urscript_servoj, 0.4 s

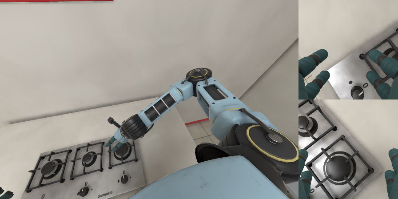R joints 82 35 -106 132 -140 67 -17, 382 -4 165, 43 31 -85, 58 -81 -1, 112, tips 19 -66 131, 19 66 131, -19 67 131, -19 -66 131. L joints 64 106 -96 129 -140 54 -5, 360 488 135, 38 32 -87, 64 -77 0, 58, tips 19 37 131, 19 -37 131, -19 -37 131, -19 37 131. Torso joints 831. Base. Camera 122 -36 670, 59 -33 -74, -48 -87 0
servoj([1.4348, 0.6168, -1.8510, 2.2980, -2.4369, 1.1616, -0.2963]) # right
rq_move(0) # right
set_thumb([0.019, -0.066, 0.131]) # right
set_index([0.019, 0.066, 0.131]) # right
set_middle([-0.019, 0.067, 0.131]) # right
set_ring([-0.019, -0.066, 0.131]) # right
servoj([1.1199, 1.8545, -1.6782, 2.2514, -2.4391, 0.9420, -0.0863]) # left
rq_move(123) # left
set_thumb([0.019, 0.037, 0.131]) # left
set_index([0.019, -0.037, 0.131]) # left
set_middle([-0.019, -0.037, 0.131]) # left
set_ring([-0.019, 0.037, 0.131]) # left
set_torso([0.831])
set_base([0.000, 0.000, 0.0000])

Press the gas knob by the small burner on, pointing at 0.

servoj([1.4857, 1.0443, -1.8484, 2.4113, -2.3840, 1.1533, -0.3301]) # right
set_middle([-0.019, 0.066, 0.130]) # right
servoj([1.1201, 1.8543, -1.6779, 2.2505, -2.4383, 0.9425, -0.0873]) # left
set_thumb([0.019, 0.037, 0.132]) # left
set_middle([-0.019, -0.038, 0.131]) # left
set_base([0.000, 0.000, 0.0001])
